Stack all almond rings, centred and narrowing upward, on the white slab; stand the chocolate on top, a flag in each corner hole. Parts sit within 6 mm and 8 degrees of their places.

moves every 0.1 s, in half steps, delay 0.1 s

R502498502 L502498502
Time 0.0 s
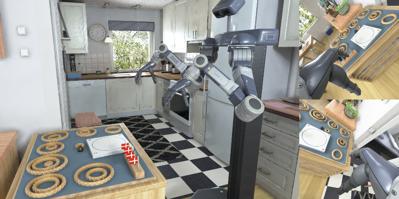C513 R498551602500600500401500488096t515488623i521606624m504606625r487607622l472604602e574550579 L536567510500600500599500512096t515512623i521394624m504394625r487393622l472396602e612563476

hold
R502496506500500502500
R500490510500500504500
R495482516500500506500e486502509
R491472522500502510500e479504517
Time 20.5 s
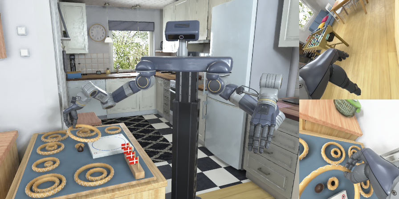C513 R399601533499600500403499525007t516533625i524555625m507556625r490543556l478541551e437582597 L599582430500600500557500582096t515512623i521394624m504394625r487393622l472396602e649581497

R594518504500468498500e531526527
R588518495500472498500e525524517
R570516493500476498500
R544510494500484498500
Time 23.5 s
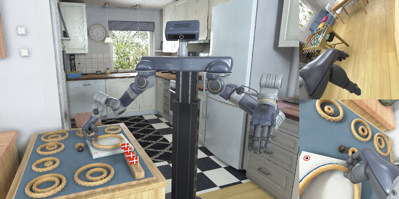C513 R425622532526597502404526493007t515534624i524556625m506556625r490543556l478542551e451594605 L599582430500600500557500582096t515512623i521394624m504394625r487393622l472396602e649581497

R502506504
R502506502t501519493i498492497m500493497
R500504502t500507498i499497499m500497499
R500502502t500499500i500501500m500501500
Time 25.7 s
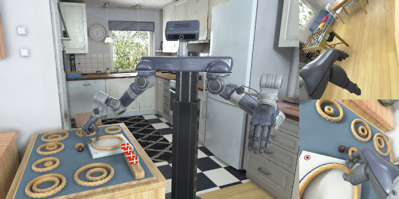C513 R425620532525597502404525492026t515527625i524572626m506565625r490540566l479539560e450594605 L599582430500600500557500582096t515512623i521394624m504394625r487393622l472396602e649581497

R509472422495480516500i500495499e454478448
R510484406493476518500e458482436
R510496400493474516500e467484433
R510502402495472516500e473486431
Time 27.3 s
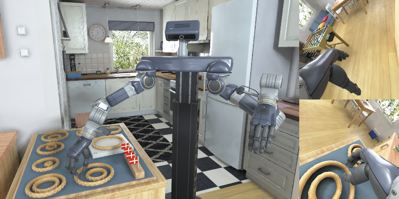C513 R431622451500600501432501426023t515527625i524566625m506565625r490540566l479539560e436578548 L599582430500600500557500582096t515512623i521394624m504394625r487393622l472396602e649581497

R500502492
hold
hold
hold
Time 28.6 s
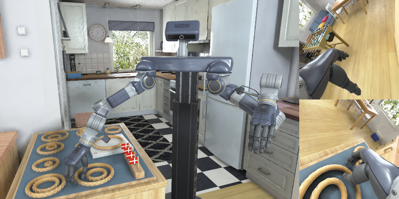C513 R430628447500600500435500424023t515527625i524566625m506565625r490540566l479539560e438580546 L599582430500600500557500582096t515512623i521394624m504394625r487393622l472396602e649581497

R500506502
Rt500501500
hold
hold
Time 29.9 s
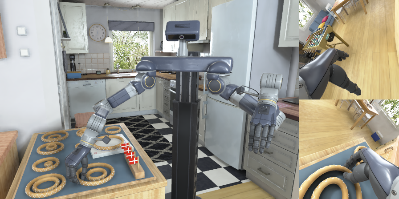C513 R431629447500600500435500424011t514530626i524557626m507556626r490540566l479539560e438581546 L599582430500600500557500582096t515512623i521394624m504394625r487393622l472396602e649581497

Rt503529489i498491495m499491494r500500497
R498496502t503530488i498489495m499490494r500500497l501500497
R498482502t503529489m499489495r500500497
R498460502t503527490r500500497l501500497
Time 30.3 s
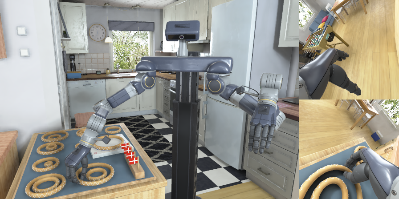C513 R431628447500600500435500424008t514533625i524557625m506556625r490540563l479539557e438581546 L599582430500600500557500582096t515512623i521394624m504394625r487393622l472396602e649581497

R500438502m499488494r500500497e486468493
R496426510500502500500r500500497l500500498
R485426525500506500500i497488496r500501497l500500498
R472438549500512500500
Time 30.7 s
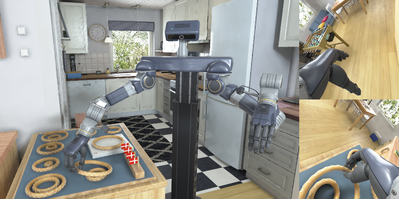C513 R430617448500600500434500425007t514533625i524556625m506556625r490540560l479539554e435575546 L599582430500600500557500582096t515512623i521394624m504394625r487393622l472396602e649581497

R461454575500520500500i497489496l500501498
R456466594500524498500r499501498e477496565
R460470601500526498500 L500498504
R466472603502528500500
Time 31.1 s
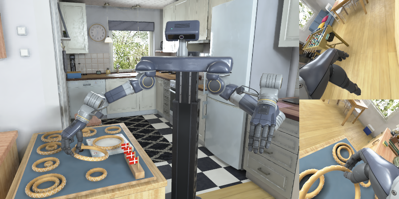C513 R422606463500600499425500434007t514533625i523556625m506556625r490541557l479540552e431574557 L599582430500600500557500582096t515512623i521394624m504394625r487393622l472396602e649581497

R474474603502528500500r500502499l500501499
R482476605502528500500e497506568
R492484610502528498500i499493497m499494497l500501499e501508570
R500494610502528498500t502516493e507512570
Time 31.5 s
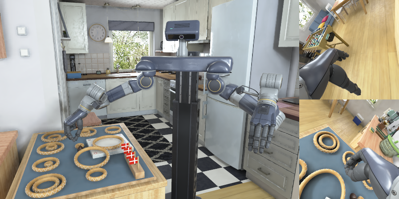C513 R417600486499600499412499452000t515544622i522552624m506550622r490543556l478541551e429575573 L599582430500600500557500582096t515512623i521394624m504394625r487393622l472396602e649581497

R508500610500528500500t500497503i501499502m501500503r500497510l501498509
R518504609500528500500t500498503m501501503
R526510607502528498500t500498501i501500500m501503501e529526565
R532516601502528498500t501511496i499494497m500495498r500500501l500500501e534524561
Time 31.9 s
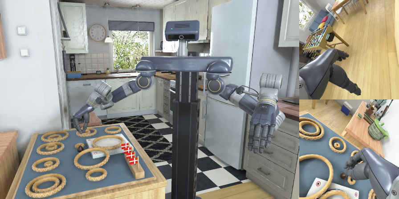C513 R419600513500600499403499474000t515541625i524552626m506551625r490540565l479539559e433580589 L599582430500600500557500582096t515512623i521394624m504394625r487393622l472396602e649581497

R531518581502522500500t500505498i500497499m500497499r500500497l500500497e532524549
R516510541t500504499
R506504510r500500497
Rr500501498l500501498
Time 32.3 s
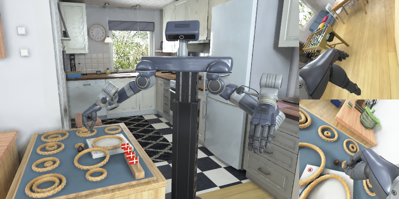C513 R424602526499600499401499487000t515543624i524551626m506550625r490540563l479539557e440585600 L599582430500600500557500582096t515512623i521394624m504394625r487393622l472396602e649581497

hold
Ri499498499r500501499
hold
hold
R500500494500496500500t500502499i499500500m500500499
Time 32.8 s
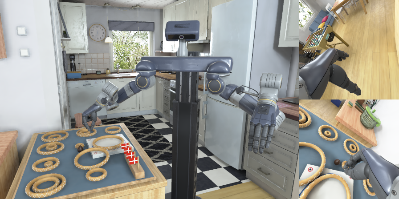C513 R424602526500600500401500486000t515542624i524551625m506550625r490541561l478540555e440585600 L599582430500600500557500582096t515512623i521394624m504394625r487393622l472396602e649581497

R503504482500488500500t500495500i500506500m500507500r500500502l500500502
R503508466500478500500t500488500i500512500m500513500r500501503
R504510452498468500500t500486501i501514501m500514501r500500504
R504512444498464500500t500490500i500509500r500500502l500500502
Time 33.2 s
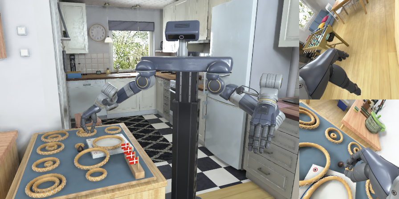C513 R424604520500600500403500474009t515535624i524559625m506560625r490541563l478540557e439585598 L599582430500600500557500582096t515512623i521394624m504394625r487393622l472396602e649581497

R504514444500464500500r500500502e489492484
R504516444500464500500r500499501e489490484
R506516444498464500500r500499501l500499501e491494484
R506516444498464500500r500499501l501499501
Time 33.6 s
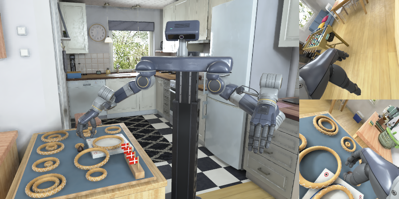C513 R425607507500600500414500448022t515528624i524565625m506566626r490541565l478540559e437583595 L599582430500600500557500582096t515512623i521394624m504394625r487393622l472396602e649581497

R504518444500464500500
R504518444500464500500
R504518444498464500500
R504520446498464500500
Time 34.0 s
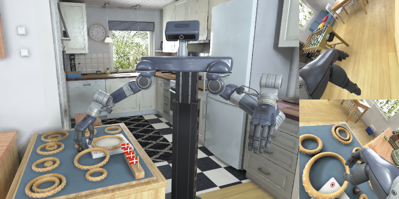C513 R426611494500600501432501427022t515528624i524565625m506566626r490540566l479539559e434582589 L599582430500600500557500582096t515512623i521394624m504394625r487393622l472396602e649581497

R504522446498464500500
R506522444498464500500e489490468
R504522444498464500500
R504520452498470500500
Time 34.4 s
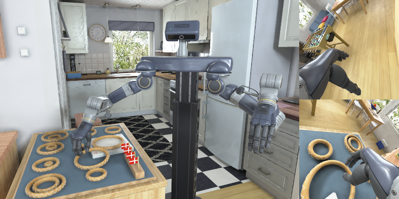C513 R427616481500600500455500410022t515528624i524565625m506566626r490540566l479539559e432581583 L599582430500600500557500582096t515512623i521394624m504394625r487393622l472396602e649581497

R503514466498478500500
R503508482500488500500
R500502494500496500500
hold
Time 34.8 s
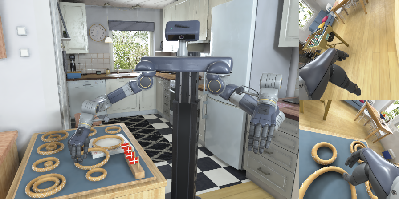C513 R427619474500600500468501405022t515528624i524565625m506566626r490540566l479539559e431580577 L599582430500600500557500582096t515512623i521394624m504394625r487393622l472396602e649581497

hold
R502500504
R500508502
R500516502
R500518502
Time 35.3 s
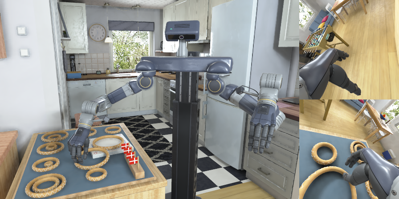C513 R427620474500600500469500405022t515528624i524565625m506566626r490540566l479539559e432581577 L599582430500600500557500582096t515512623i521394624m504394625r487393622l472396602e649581497

R500516502498500502500
R500516502
R500516502
R500514502
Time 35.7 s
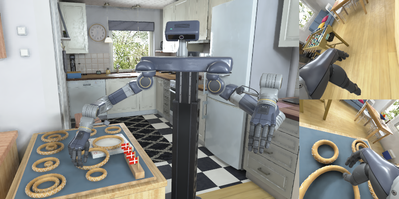C513 R427624474500600500469500405022t515528624i524565625m506566626r490540566l479539559e433583577 L599582430500600500557500582096t515512623i521394624m504394625r487393622l472396602e649581497

R500514502
R500514502e500498498
R502512502
hold
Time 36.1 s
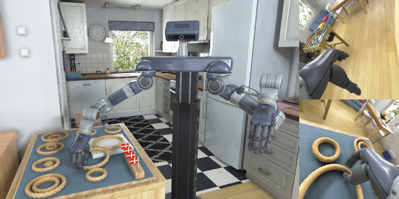C513 R427628474500600500469500405022t515528624i524565625m506566626r490540566l479539559e434584578 L599582430500600500557500582096t515512623i521394624m504394625r487393622l472396602e649581497

R500502502
hold
hold
hold
R502500502502498498500t500504500i500496500m500495500
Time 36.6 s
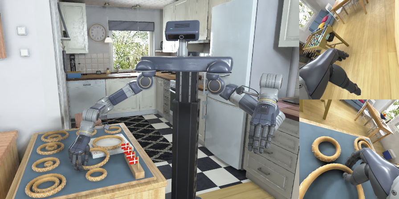C513 R427629474500600499469499405022t515528624i524565625m506566626r490540566l479539559e434584578 L599582430500600500557500582096t515512623i521394624m504394625r487393622l472396602e649581497

Ri500495500
R500500500500500500500t500504500i500495500m500494500
R500500502t499504500i500495500m500494500
Ri500495500m500494500
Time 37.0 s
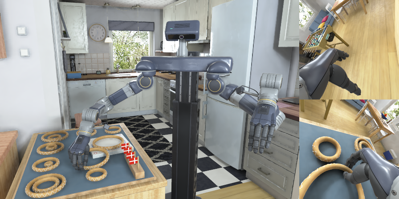C513 R427629474500600500469500405014t516532624i524561625m506562626r490540566l479539559e434584577 L599582430500600500557500582096t515512623i521394624m504394625r487393622l472396602e649581497

Rt500499500i500494500m500499499
Rt501505498i499497499m500496498
Rt502516495i498495497m499493496r500500498l500500498
Rt502524491i498491495m499490495r500500497
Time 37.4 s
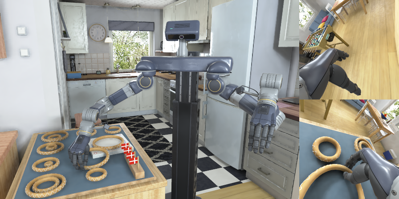C513 R427629474500600500469500405011t515532624i524557626m507559625r490540566l479539559e434584577 L599582430500600500557500582096t515512623i521394624m504394625r487393622l472396602e649581497

Rt503524491i498490496m499489495l501500497
R500498500i498489496r500500497
R500486500r500500497l501500498
R500470502r500500497l500500498
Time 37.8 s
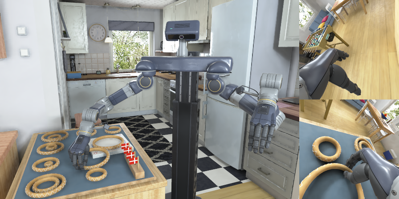C513 R427629474500600500469500405009t515534624i523558625m506558625r491540562l479539556e434584577 L599582430500600500557500582096t515512623i521394624m504394625r487393622l472396602e649581497

R502448502t502523491r500500497l500500498
R500432502
R502424502m500491496r500501497l500501498e480462489
R502424504e480460491
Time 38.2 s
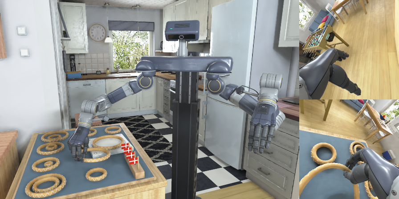C513 R427619474500600500469500405008t516534624i523557625m506557625r491540560l479539554e431580577 L599582430500600500557500582096t515512623i521394624m504394625r487393622l472396602e649581497

R509428516500494500500e484466503
R521434535500484500500r499501499l500501498e489472520
R534452557500474500500e498488544
R543472576500468498500e508500560
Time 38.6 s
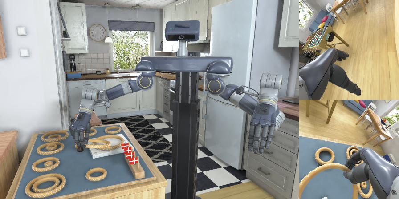C513 R430602479500600500477500403008t516534624i523557625m507557625r490541557l479541552e428572579 L599582430500600500557500582096t515512623i521394624m504394625r487393622l472396602e649581497

R549486584502464498500t501523491r500501499e515510569
R549494584502464500500e521514567
R549502582500464500500e527518567
R549510582500462498500e533522565
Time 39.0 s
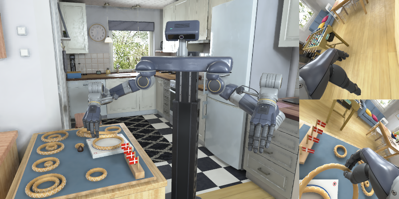C513 R441599497499600500504500400008t515534624i523557625m507557625r490542556l478541551e432574594 L599582430500600500557500582096t515512623i521394624m504394625r487393622l472396602e649581497

R547516580502464498500e538522562
R543520572502468498500
R532518553502476498500
R519512533500486498500
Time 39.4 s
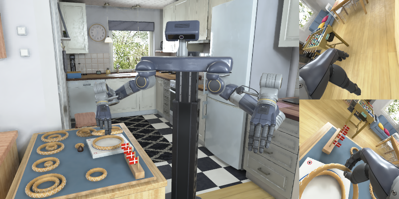C513 R451603513500600500529500404008t515534624i523557625m507557625r490542556l478541551e440579608 L599582430500600500557500582096t515512623i521394624m504394625r487393622l472396602e649581497

R509506516500494500500m499492497r500501499
R504502506502498500500
hold
hold
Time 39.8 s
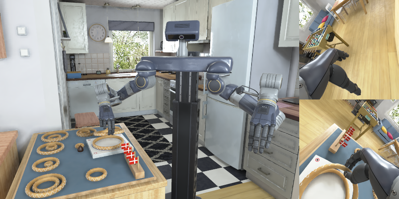C513 R453604516500600500533500406008t515534624i523557625m506557625r490543556l478541551e444581611 L599582430500600500557500582096t515512623i521394624m504394625r487393622l472396602e649581497

R500508500504500502500
R500518500510500502500
R498528498514500505500
R498534496518500507500
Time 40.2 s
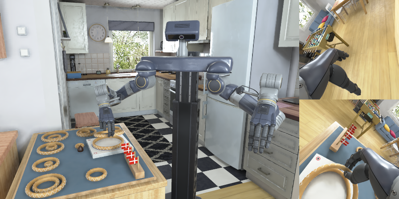C513 R452606516499600504533504406008t515534624i523557625m506557625r490543556l478541551e442581610 L599582430500600500557500582096t515512623i521394624m504394625r487393622l472396602e649581497

R498538494520500507500
R498538496520500505500e475484469
R498530498516500505500
R500520498510500504500
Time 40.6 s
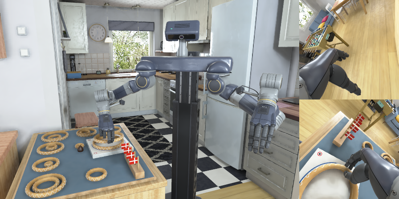C513 R452615515495598520533520408008t515534624i523557625m506557625r490543556l478541551e437578604 L599582430500600500557500582096t515512623i521394624m504394625r487393622l472396602e649581497

R500510500
hold
Rt500523490i499490496
hold
